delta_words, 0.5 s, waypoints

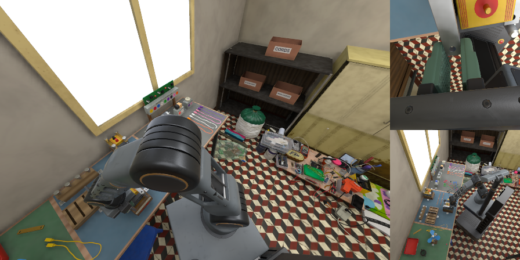R -280 606 126, 0 100 1, 58 0 81, 16. Base. Camera 763, 0 75 67, 100 0 0

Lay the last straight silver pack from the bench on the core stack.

R down 19 away 1 ccw 1 close 6 B500500500
